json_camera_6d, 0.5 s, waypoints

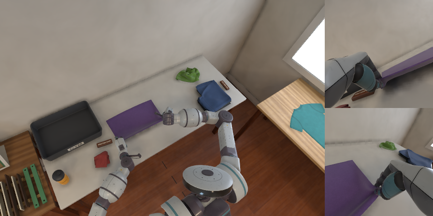R 15 74 1731, -30 41 86, 48 -72 50, 0, tips 22 47 153, 30 64 155, 6 58 154. L -328 250 1580, -30 -9 95, 38 90 21, 0, tips 20 -44 154, 26 -61 154, 7 -58 153. Base. Camera 1546, 8 -54 -84
{"right": {"position": [0.015, 0.074, 1.731], "rotation": [-0.827, -0.562, -0.021, 0.477, -0.720, 0.505], "gripper": 0.000, "thumb": [0.022, 0.047, 0.153], "index": [0.030, 0.064, 0.155], "middle": [0.006, 0.058, 0.154]}, "left": {"position": [-0.328, 0.250, 1.580], "rotation": [0.874, -0.422, 0.240, 0.378, 0.902, 0.210], "gripper": 0.000, "thumb": [0.020, -0.044, 0.154], "index": [0.026, -0.061, 0.154], "middle": [0.007, -0.058, 0.153]}, "base": [0.000, 0.000, 0.000]}

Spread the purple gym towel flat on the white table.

{"right": {"position": [0.027, 0.099, 1.737], "rotation": [-0.831, -0.556, -0.009, 0.477, -0.722, 0.501], "gripper": 0.000, "thumb": [0.025, 0.074, 0.142], "index": [0.029, 0.046, 0.147], "middle": [0.006, 0.052, 0.150]}, "left": {"position": [-0.317, 0.277, 1.586], "rotation": [0.875, -0.420, 0.241, 0.371, 0.901, 0.222], "gripper": 0.001, "thumb": [0.024, -0.075, 0.142], "index": [0.028, -0.043, 0.147], "middle": [0.007, -0.053, 0.150]}, "base": [0.000, 0.000, 0.000]}
